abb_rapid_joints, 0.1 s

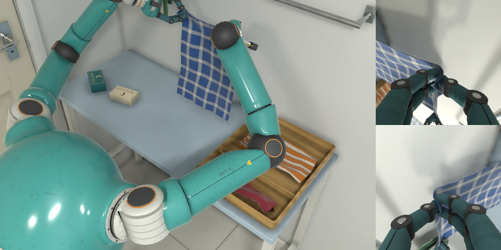R joints 119 51 -36 93 -122 80 49, 679 -37 373, 78 41 -47, -52 0 -85, 0, tips 0 -4 146, 12 5 147, -12 4 147. L joints 107 63 -20 96 -112 80 34, 677 174 378, 79 -41 -46, 50 0 86, 0, tips 0 6 146, 12 -6 148, -12 -5 148. Torso joints 310. Base. Camera -205 -614 966, 56 48 -68, 66 -75 1
T_ROB_R: MoveAbsJ [119.3,50.8,-36.5,93.1,-121.6,79.5,48.6], vmax, fine, tool0;
T_ROB_R: g_MoveTo 0.0;
T_ROB_R: Set_thumb [0.0,-3.5,146.4];
T_ROB_R: Set_index [11.5,5.0,147.1];
T_ROB_R: Set_middle [-11.5,4.3,146.9];
T_ROB_L: MoveAbsJ [106.5,63.3,-19.9,95.5,-112.3,80.0,33.8], vmax, fine, tool0;
T_ROB_L: g_MoveTo 0.0;
T_ROB_L: Set_thumb [0.0,5.7,146.5];
T_ROB_L: Set_index [11.5,-6.1,148.1];
T_ROB_L: Set_middle [-11.5,-5.2,147.5];
Set_torso [309.7];
Set_base [0.0,0.0,0.0];

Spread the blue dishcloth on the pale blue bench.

T_ROB_R: MoveAbsJ [119.2,49.1,-38.0,88.4,-124.6,75.9,46.0], vmax, fine, tool0;
T_ROB_R: Set_thumb [0.0,15.2,136.4];
T_ROB_R: Set_index [11.5,-9.6,140.2];
T_ROB_R: Set_middle [-11.5,-9.7,140.0];
T_ROB_L: MoveAbsJ [107.1,61.4,-21.9,91.0,-115.3,76.8,30.8], vmax, fine, tool0;
T_ROB_L: Set_thumb [0.0,-14.1,135.9];
T_ROB_L: Set_index [11.5,10.9,140.0];
T_ROB_L: Set_middle [-11.5,10.4,139.7];
Set_base [0.1,0.2,0.0];
